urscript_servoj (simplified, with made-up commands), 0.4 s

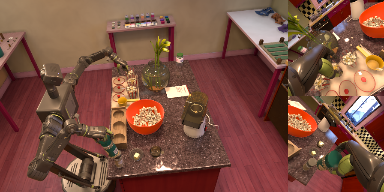R joints 126 84 -83 115 94 -81 18, 408 -362 1250, 21 0 -98, 95 25 20, 56, tips 15 10 124, 24 82 126, 6 82 125, -10 43 56, -22 41 51. L joints 65 83 -37 103 91 -78 18, 451 408 1150, 1 -16 -99, -100 8 -3, 28, tips 15 -16 125, 15 -75 126, 6 -44 74, -10 -40 66, -21 -39 59. Torso joints 451. Base. Camera 699 -1150 2267, -5 75 -66, 100 0 -7
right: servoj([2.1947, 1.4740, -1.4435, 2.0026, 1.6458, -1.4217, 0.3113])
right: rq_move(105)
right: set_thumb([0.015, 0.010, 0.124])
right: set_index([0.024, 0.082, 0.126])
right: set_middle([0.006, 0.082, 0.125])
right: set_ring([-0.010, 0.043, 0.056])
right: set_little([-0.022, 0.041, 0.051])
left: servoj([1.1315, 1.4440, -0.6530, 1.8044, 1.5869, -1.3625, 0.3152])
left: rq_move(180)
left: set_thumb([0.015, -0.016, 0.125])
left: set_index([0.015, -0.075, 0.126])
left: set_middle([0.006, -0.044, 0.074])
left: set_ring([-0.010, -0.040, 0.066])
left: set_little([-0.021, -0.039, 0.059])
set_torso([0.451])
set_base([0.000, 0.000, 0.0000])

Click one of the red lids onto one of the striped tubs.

right: rq_move(145)
right: set_thumb([0.017, 0.043, 0.117])
right: set_index([0.022, 0.066, 0.124])
right: set_middle([0.006, 0.064, 0.121])
right: set_ring([-0.011, 0.042, 0.056])
right: set_little([-0.021, 0.041, 0.051])
left: servoj([1.1781, 1.3989, -0.6476, 1.5761, 1.3934, -1.4584, 0.2255])
left: rq_move(237)
left: set_thumb([0.016, -0.037, 0.120])
left: set_index([0.017, -0.055, 0.121])
left: set_middle([0.006, -0.044, 0.072])
left: set_ring([-0.010, -0.040, 0.064])
left: set_little([-0.021, -0.039, 0.058])
set_base([0.000, 0.000, -0.0001])
